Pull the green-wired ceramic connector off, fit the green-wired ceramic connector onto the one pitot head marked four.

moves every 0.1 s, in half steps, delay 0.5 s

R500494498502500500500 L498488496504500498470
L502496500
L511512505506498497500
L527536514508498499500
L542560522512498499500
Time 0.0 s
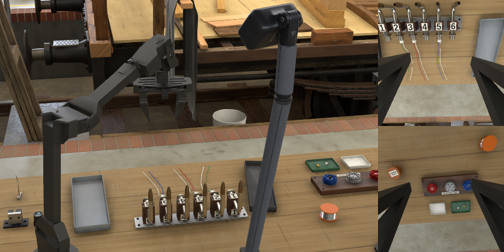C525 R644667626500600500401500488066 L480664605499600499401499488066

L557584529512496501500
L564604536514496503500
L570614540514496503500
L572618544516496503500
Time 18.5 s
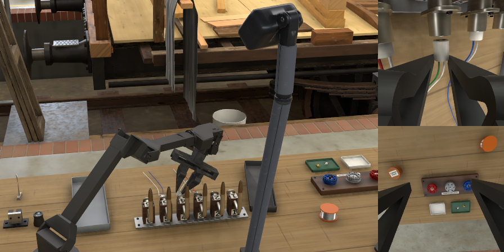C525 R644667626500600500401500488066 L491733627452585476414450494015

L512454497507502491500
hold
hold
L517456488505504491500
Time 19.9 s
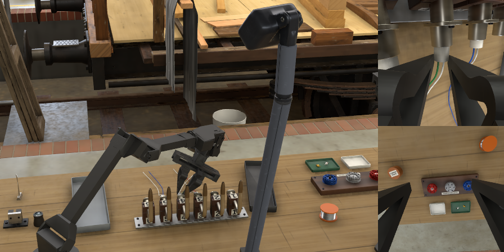C525 R644667626500600500401500488066 L491733625452584477414449494015

L501480508503498494500
L493482513
L493482515
hold
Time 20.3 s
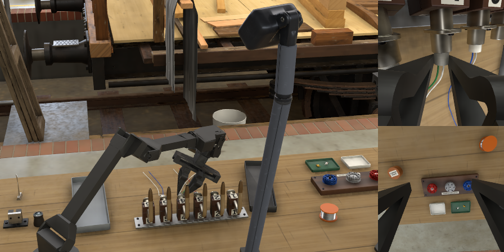C525 R644667626500600500401500488066 L491733623451584477414449494015

hold
L504470500505500493500
L515458487505502491500
L522456478503504492500
L527458469501506492500
L533458461
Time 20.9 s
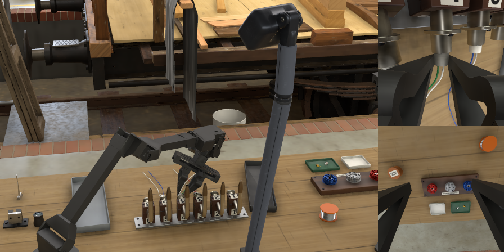C525 R644667626500600500401500488066 L491733623452584476414449494015

L538460454499508490500
L543460448497510490500
L547460441493512491500
L552460437493514491500
L554462433491516489500
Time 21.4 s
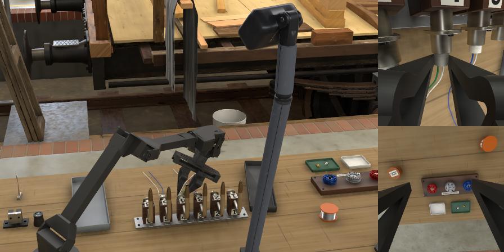C525 R644667626500600499401500488066 L491733623452585477414449494015

L556462431
L554462435
L502478504504500496500
hold
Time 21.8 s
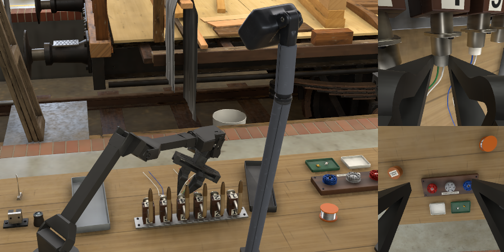C525 R644667626500600499401500488066 L491733623452585478414449493015

L502478504
hold
hold
L502478504504500496510
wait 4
L502470504512498495500
L505456508524494494500
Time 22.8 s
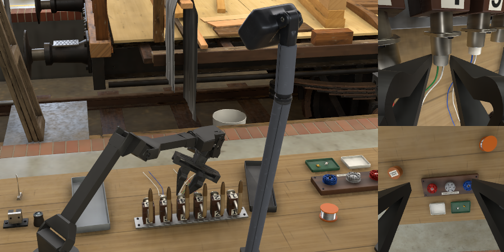C525 R644667626500600499401500488066 L491733623452585478414449492025

L505450510532492493500
L507440511531494491500
L507442509525498492500
hold
L505456506513500493500
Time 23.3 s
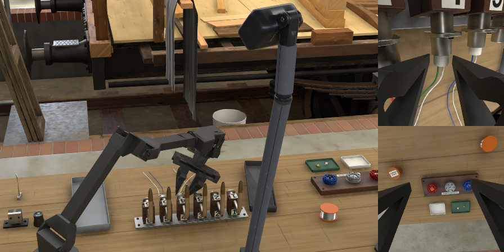C525 R644667626500600499401500488066 L491734623452585478415449490025

hold
L507456505509500493475
hold
hold
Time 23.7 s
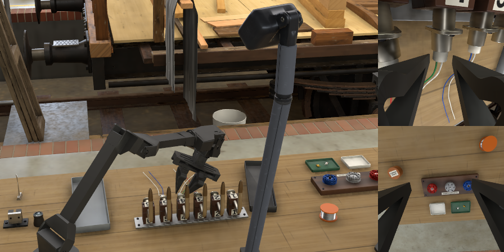C525 R644667626500600499401500488066 L491732624452587486415450483025

hold
hold
hold
L514456495507502491500
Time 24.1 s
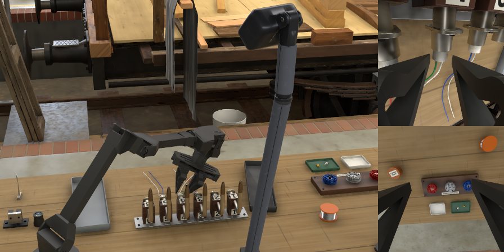C525 R644667626500600499401500488066 L491732624452587487415450483016

L521456486505502491500
L526458480503504492500
L531458471501506490500
L535460465
L539460460499508490500
L544460454497508490500
L547462447497510490500
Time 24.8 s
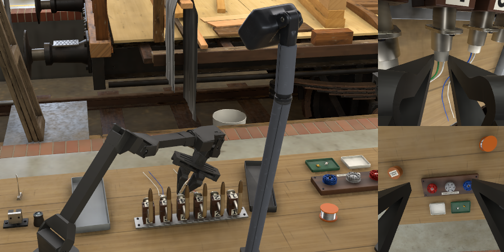C525 R644667626500600499401500488066 L491732624452587487415450482015

L551462443495510490500
L553464441495512488500
L553466441
L549468445
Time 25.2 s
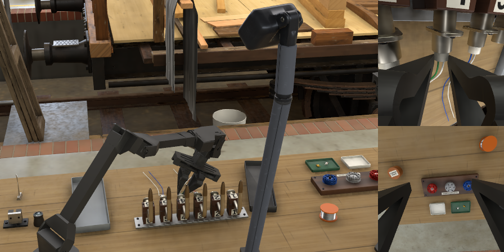C525 R644667626500600499401500488066 L491732623452587487415450483015

L537472461495508490500
L522476480499504492500
L508482501501502494500
L495484516503498494500
L492486521
hold
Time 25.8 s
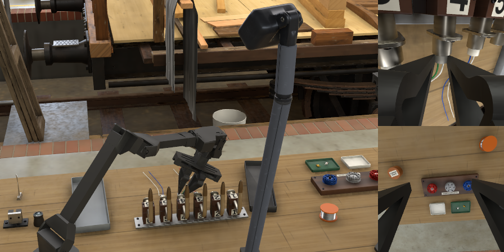C525 R644667626500600499401500488066 L492732623451586487415450483013

L492484521506496495500
hold
L492484519506496497513
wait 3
L505484508
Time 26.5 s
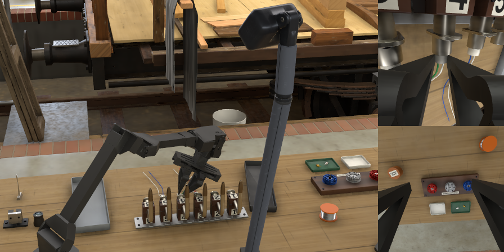C525 R644667626500600499401500488066 L492732623452587487415450484013

L516474503504502496500
L528462497
L540444498502504498500
L544432500
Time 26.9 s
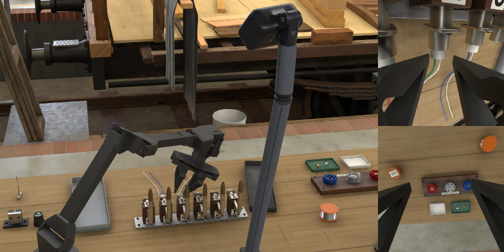C525 R644667626500600499401500488066 L490732624452587486415450482026

L545426504
L539428506
L531438507
L522452504
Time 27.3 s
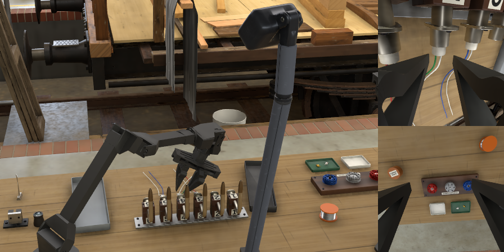C525 R644667626500600499401500488066 L493728624453587487415451482026

hold
L508478499
hold
hold
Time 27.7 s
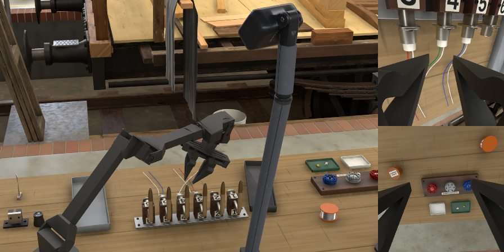C525 R644667626500600499401500488066 L499719625452587487415451484026

L494488503507500489504
L482490504510498479500
L468488503513496467500
L458474502518496454500
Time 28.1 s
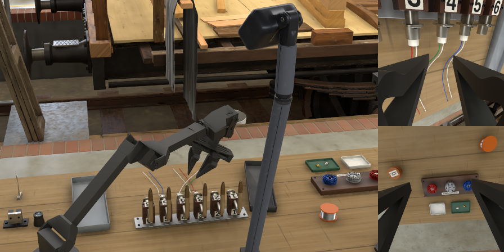C525 R644667626500600499401500488066 L500716625452587487415451483026

L458482502520496452500
L462498499516498456500
L468516499
L476526500507498483500
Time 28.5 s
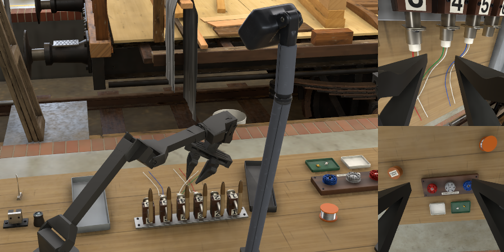C525 R644667626500600499401500488066 L498722625456589487413454483030

L484524501
L490514503503500494500
L494506503
L496500504504500496500
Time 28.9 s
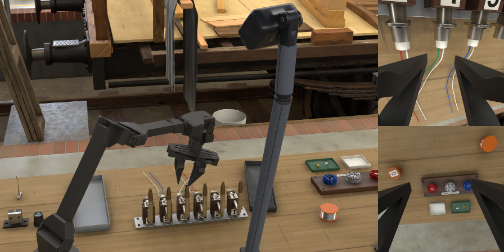C525 R644667626500600499401500488066 L492727625474596491406473480030

L496494504
L496490504
hold
L499486506
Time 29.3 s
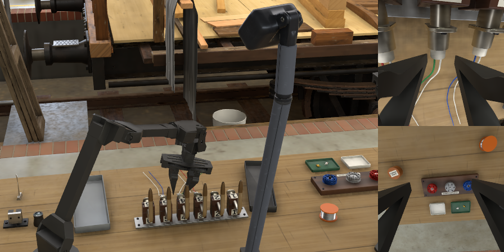C525 R644667626500600499401500488066 L490734624476597491405474480030

hold
hold
L511482505504498496500
L518480504505498493500
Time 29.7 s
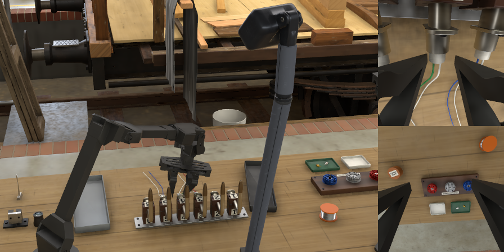C525 R644667626500600499401500488066 L489735624476597491405475480030

L520480504
hold
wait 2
L509484505504500496470
hold
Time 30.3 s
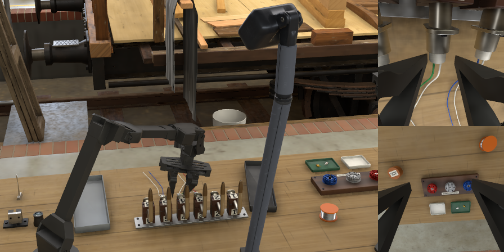C525 R644667626500600499401500488066 L490735624477597491405475479030

hold
L509484507
hold
hold
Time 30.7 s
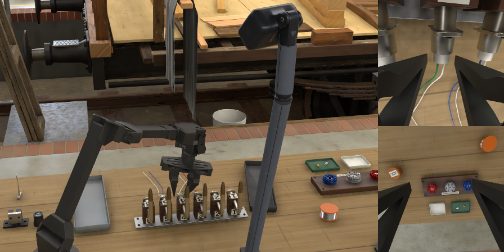C525 R644667626500600499401500488066 L491734624477597491405476479027

L514472495505502493500
L519462486503502492500
L524460478503504492500
L529460471501506492500
L535462463
L540462454499508490500
L545464448497510490500
L549466441495510490500
L551466441
L545466446
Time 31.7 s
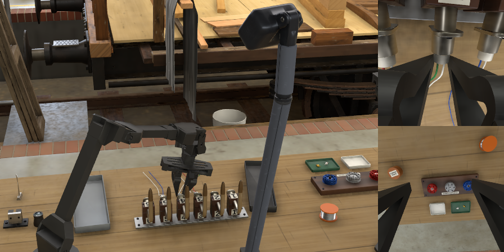C525 R644667626500600499401500488066 L491734624477597491405476479015

L524472478499504492500
L503478510504498496500
L497478516
L496478518
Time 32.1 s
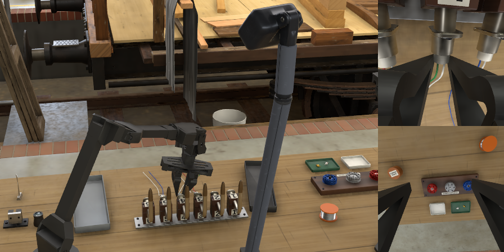C525 R644667626500600499401500488066 L491734624477597492405476479015

L496478518506498495500
hold
hold
L496478518506498497516
hold
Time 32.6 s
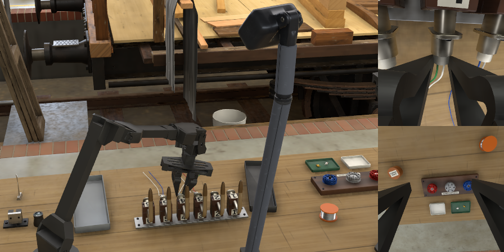C525 R644667626500600499401500488066 L491734623477597491405476479015

hold
hold
L503476508506500495500
L512454505507502493500
L520426502507502491500
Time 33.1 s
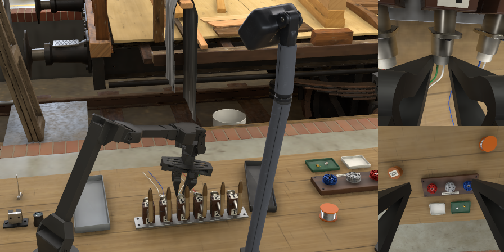C525 R644667626500600499401500488066 L490734624477597491405476478023

L526398500509504489500
L528380501509502489500
L526388504507502491500
L524408504504502496500
L520426504
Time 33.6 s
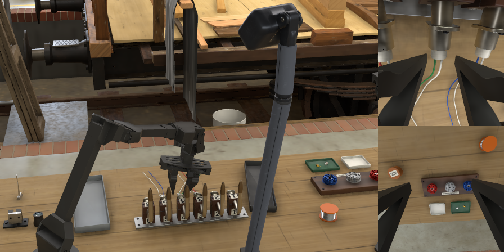C525 R644667626500600499401500488066 L490734625477597491405476478031

L516440505502502498500
hold
hold
hold
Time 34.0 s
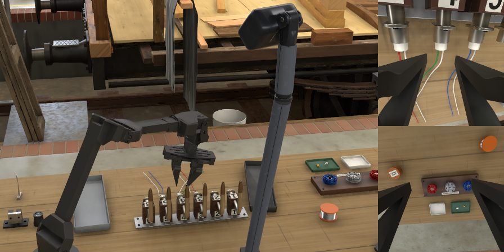C525 R644667626500600499401500488066 L493723624478597491405477479031

L506488501
hold
hold
hold
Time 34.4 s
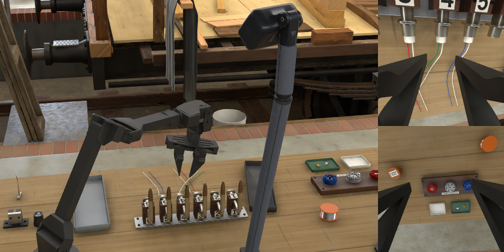C525 R644667626500600499401500488066 L495717625478597491405477479031

hold
hold
hold
hold
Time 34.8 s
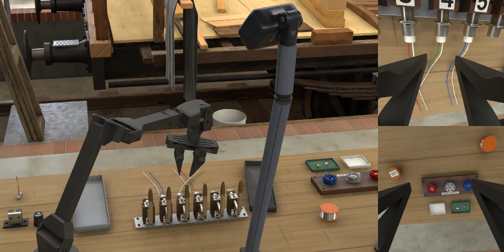C525 R644667626500600499401500488066 L495717625478597491405476479031

hold
hold
hold
hold
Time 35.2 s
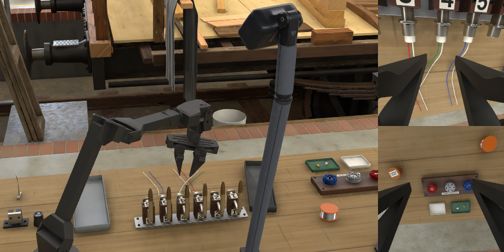C525 R644667626500600499401500488066 L495716625478597491405477479031

done
